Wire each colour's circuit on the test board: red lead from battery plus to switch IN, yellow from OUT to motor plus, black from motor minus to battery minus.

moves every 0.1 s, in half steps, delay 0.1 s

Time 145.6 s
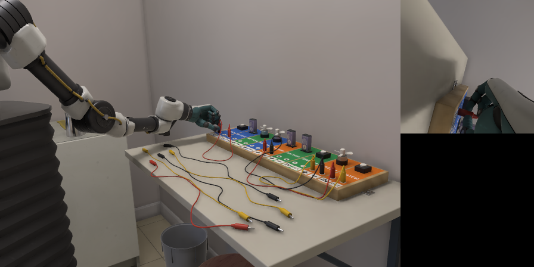C516 R517587570584548473534495594000t516536606i519556608m507545563r490543555l478542551e422553499

hold
hold
hold
R496496497500502502500t503512494i502488493
R494490497t500502499i500498499
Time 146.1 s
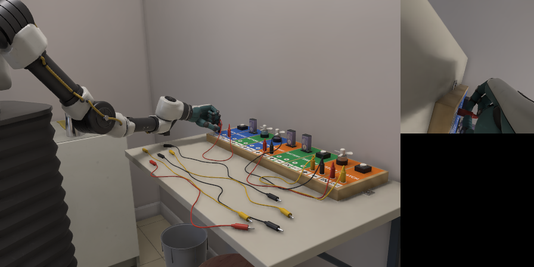C516 R518586570583548472534495594000t517536606i520556609m507545563r490543555l478542551e422553499

R483478503500502502500t499498500i499501500
R470462507501506504500t499496500i497503499
R466430510506514511500t499493500i498509499m500500502r500499501l500499501
R468418508508520520500t500493501m500499506r500499502
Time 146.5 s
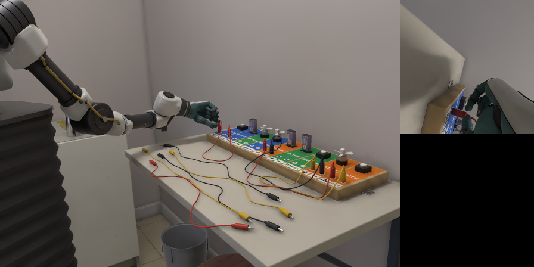C516 R513579571579553468540495592008t516530606i518563608m507545564r490543556l478541551e418554500

R478434506507516518500t501496500m500498507r500498506l501498505
Rm500499507r500499504l501499504
Rt501500500m499500506r500499507l501499506
R500496500i500499499r500499505
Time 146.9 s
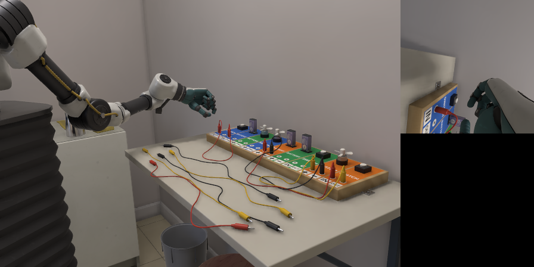C516 R511573571573559466545496589012t517528606i517566608m506543573r490541563l479540557e417552504

Rr500498503l500499503
Rr500500502 B499500496
Rr500500501l500500501 B497501483
B494503465
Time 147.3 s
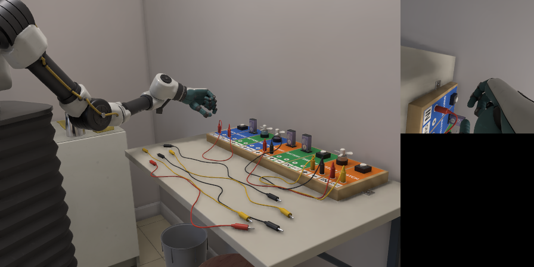C516 R513573566572558463548496588012t517528607i517566607m506543574r490540566l478539559e417552503

B491505448
B489506437
B488506433
B488505436
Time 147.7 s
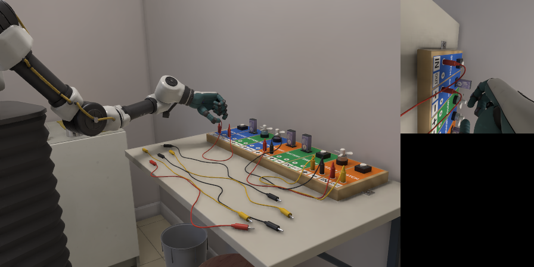C516 R520573538566558453560496580011t517528607i517566607m506543574r490540566l478539559e416552489

B490505444
B493504458
B496502477
hold
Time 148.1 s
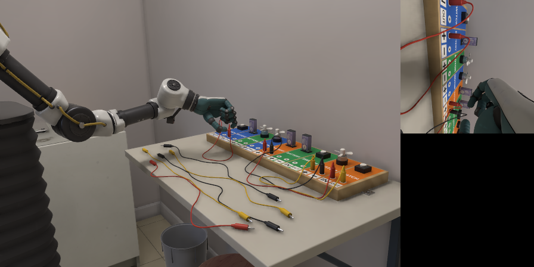C516 R523573514560558445570496571011t517528607i517566607m506543574r490540566l478539559e414552479

hold
hold
hold
hold
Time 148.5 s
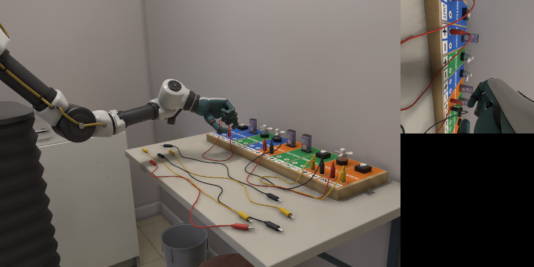C516 R523573514560558445570496571011t517528607i517566607m506543574r490540566l478539559e414552479

hold
hold
hold
hold
hold
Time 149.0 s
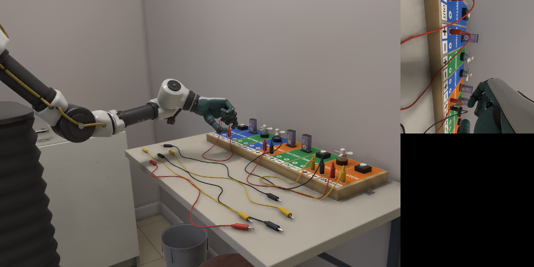C516 R523573514560558445570496571011t517528607i517566607m506543574r490540566l478539559e414552479

R497496493
R496498455502502502500
R499500412503506505500
R498502384505508505500
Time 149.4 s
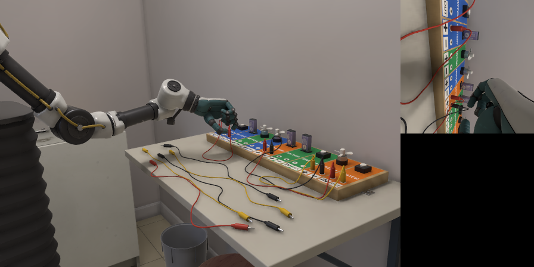C516 R523574504557560444572496570011t517528607i517566607m506543574r490540566l478539559e413555473

R499502380507508505500
R497502379507508507500
R498500382505508507500
R498500384505508507500
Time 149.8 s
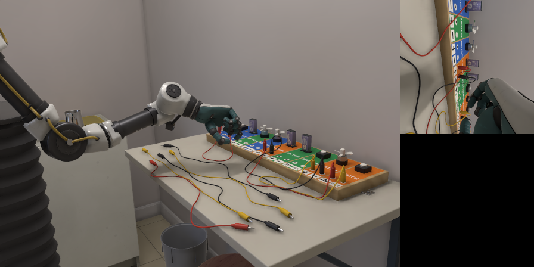C516 R523575483553565445575496567011t517528607i517566607m506543574r490540566l478539559e414559455

R498502384505508505500
R498502382505510505500
R498502382505510505500
R499502380505508507500
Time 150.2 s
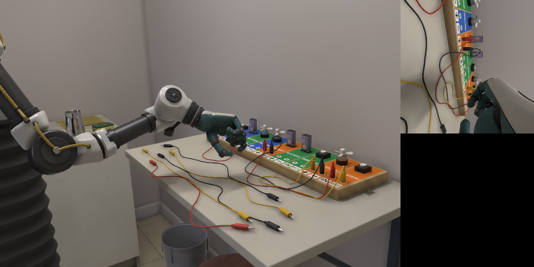C516 R523576461547568444578497562011t517528607i517566607m506543574r490540566l478539559e415558433

R498506384505508507500
R498516385505508507500
R499524390505508505500
R499536398505508505500
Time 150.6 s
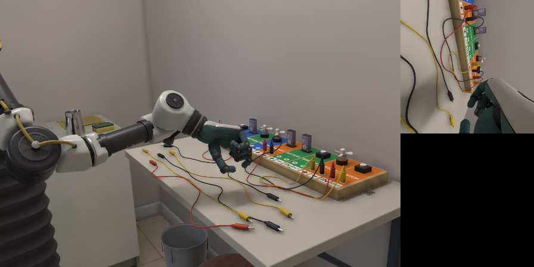C516 R523580436541573445582498558011t517528607i517566607m506543574r490540566l478539559e416549409

R499542412507508507500
R499546433507508507500
R499542451505508505500
R499528473
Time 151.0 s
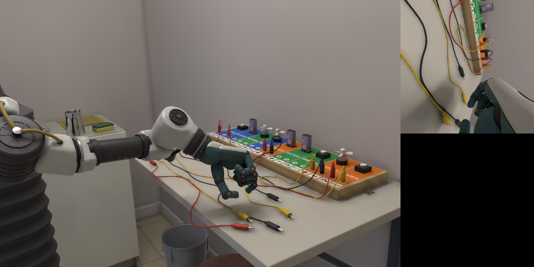C516 R522589424535576446584499554011t517528607i517566607m506543574r490540566l478539559e415543399

hold
R498498500500500502500
hold
hold
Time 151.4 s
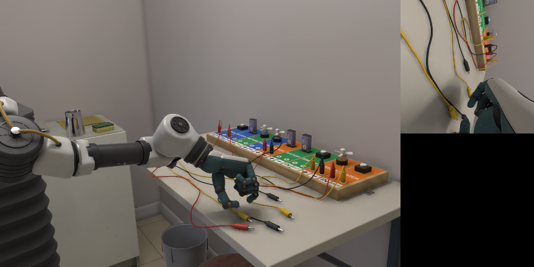C516 R522590422534577446585500553011t517528607i517566607m506543574r490540566l478539559e415543399

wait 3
R499498504
R501498506
hold
hold
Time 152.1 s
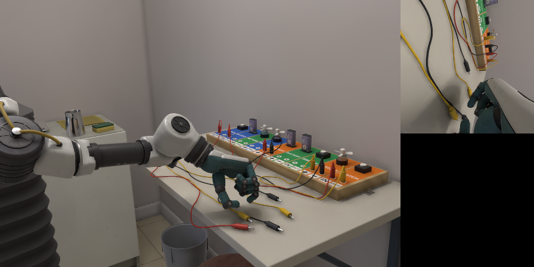C516 R523590423534577446585500553011t517528607i517566607m506543574r490540566l478539559e415544400

hold
R496516497500504498500t500501500
R495532495500508498500t501504499i501496499r500500499
R494538497500508500500t500502500i500498500r500500501
R498526502t501505498i501495498m500500499r500500499l500500499
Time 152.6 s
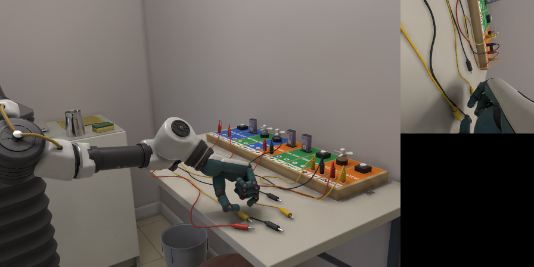C516 R522596422532577445587500550008t517530606i518563607m506543574r490540566l478539559e414547403

R500514502t500499500i500500501m500500501r500500501l501500500
Rt500503499i500496499m500500499r500500499l501500499
Rt500498501i500501501m500500501r500500501l500500501
Rt500499501i499502501
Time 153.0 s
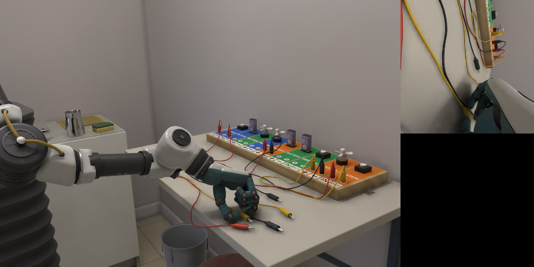C516 R522598422532577444587500549005t518532606i518561607m506543573r490540566l479539559e414548405

hold
hold
hold
Rt500505500i501496501
Ri501495500
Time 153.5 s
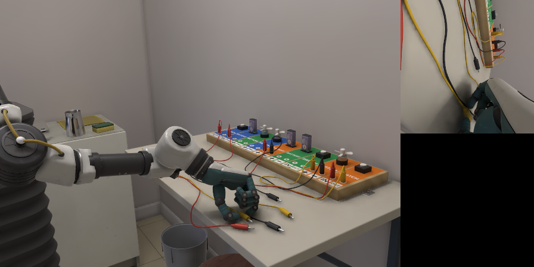C516 R522598422532577444587500549007t518531607i518563608m506543574r490540566l478539560e414548405

hold
R498500500i500494500
Rt500496500i500499500
Rt500500498i500497498m500500499r500500499l501500499
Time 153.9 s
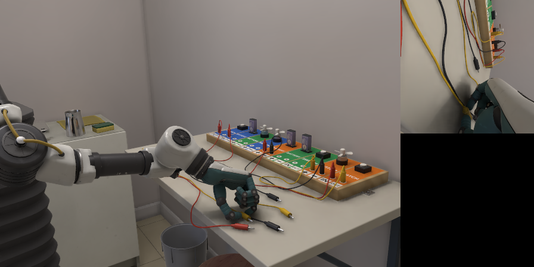C516 R522598422532577444587500549001t517535607i518558608m506543574r490540566l478539560e414548405

Rt500505497i501494497m500500497r500500497l501500497
Rt501508496i502492496
Rm500500497r500500497l501500497
R499494504498492500500t501507497m500500497r500500497l501500497
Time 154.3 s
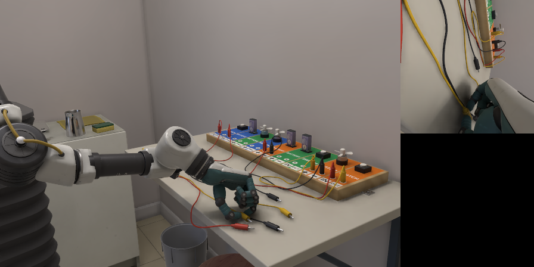C516 R522598422532577444587500549001t518535605i519557607m506543571r490540563l479539557e414548405

R503488507500476500500m500500497r500500497
R505486507500454500500m500500497r500500497l500500498
R507488507500436500500i500492496m500500497r500500497l500500498
R505494507500432500500
